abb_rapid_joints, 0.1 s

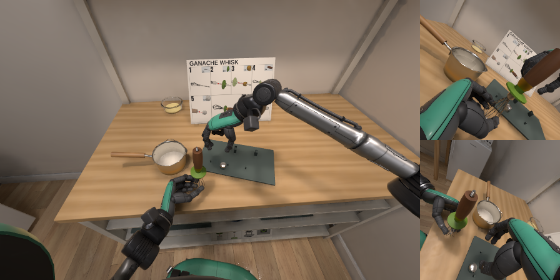R joints 70 29 -67 98 84 -69 -17, 447 39 148, -8 0 -100, 18 98 -1, 40, tips 15 19 125, 24 75 126, 6 75 126, -10 40 66, -21 39 60. L joints -41 13 -12 131 -30 -8 113, 358 96 58, 59 -76 -27, -78 -62 2, 21, tips 14 -27 124, 20 -61 125, 2 -64 126, -13 -55 122, -28 -59 109. Torso joints 284. Base. Head 9 41. Camera 119 12 520, 69 11 -72, 15 -99 -1
T_ROB_R: MoveAbsJ [69.6,29.0,-66.6,98.0,83.8,-69.2,-17.0], vmax, fine, tool0;
T_ROB_R: g_MoveTo 40.4;
T_ROB_R: Set_thumb [14.6,19.2,124.5];
T_ROB_R: Set_index [24.1,74.7,125.8];
T_ROB_R: Set_middle [5.9,74.5,125.6];
T_ROB_R: Set_ring [-9.8,40.1,66.2];
T_ROB_R: Set_little [-21.0,38.8,59.9];
T_ROB_L: MoveAbsJ [-40.8,13.0,-12.3,130.5,-30.4,-7.6,112.6], vmax, fine, tool0;
T_ROB_L: g_MoveTo 20.9;
T_ROB_L: Set_thumb [14.3,-26.7,123.8];
T_ROB_L: Set_index [20.4,-61.2,125.4];
T_ROB_L: Set_middle [2.3,-64.0,125.9];
T_ROB_L: Set_ring [-12.7,-55.3,121.6];
T_ROB_L: Set_little [-28.0,-58.7,109.0];
Set_torso [284.3];
Set_base [0.0,0.0,0.0];
Set_head [8.6,41.3];

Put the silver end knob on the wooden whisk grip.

T_ROB_R: MoveAbsJ [66.6,30.6,-68.3,95.2,83.4,-65.2,-23.2], vmax, fine, tool0;
T_ROB_R: g_MoveTo 40.6;
T_ROB_R: Set_thumb [14.8,19.7,124.6];
T_ROB_R: Set_index [24.0,74.7,125.8];
T_ROB_R: Set_middle [5.9,74.9,125.6];
T_ROB_R: Set_ring [-9.9,40.5,65.5];
T_ROB_R: Set_little [-20.8,38.8,60.0];
T_ROB_L: MoveAbsJ [-40.8,12.9,-12.2,130.3,-30.4,-7.4,112.6], vmax, fine, tool0;
T_ROB_L: g_MoveTo 6.0;
T_ROB_L: Set_thumb [13.9,-52.7,114.8];
T_ROB_L: Set_index [19.9,-47.8,121.0];
T_ROB_L: Set_middle [4.3,-46.0,115.9];
T_ROB_L: Set_ring [-12.5,-58.3,123.2];
T_ROB_L: Set_little [-27.9,-58.6,109.0];
Set_torso [285.7];
